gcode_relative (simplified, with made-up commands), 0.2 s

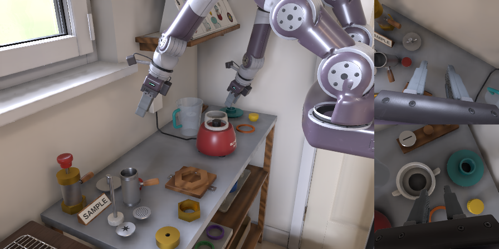R 477 -277 109, 44 -24 -87, -24 -96 14, 30. L 601 179 219, 43 13 -89, 31 -95 1, 36. Base. Camera 63 918 575, 42 -81 -41, -89 -46 -2

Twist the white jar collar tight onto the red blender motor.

T1 G91 G1 X18.1 Y-3.6 Z-8.9 A0.5 B-0.8 C-5.1 S30.2
T2 G91 G1 X4.9 Y8.1 Z-0.2 A0.0 B0.0 C0.6 S36.2
